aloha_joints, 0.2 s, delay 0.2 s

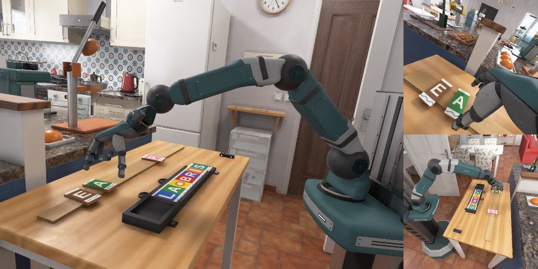R joints -9 38 74 27 29, 763 145 51, 7 31 -95, 97 -23 0, 61, tips 15 -5 125, 15 99 125, 6 44 74. Torso joints 480. Camera 512 761 308, 1 -98 -22, -99 -3 10
[-0.162, 0.670, 1.294, 0.467, 0.503, 0.63, 0.015, -0.005, 0.125, 0.015, 0.099, 0.125, 0.006, 0.044, 0.074, 0.480]

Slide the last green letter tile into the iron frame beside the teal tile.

[-0.172, 0.695, 1.302, 0.434, 0.503, 0.64, 0.015, -0.005, 0.124, 0.015, 0.099, 0.125, 0.006, 0.044, 0.074, 0.480]
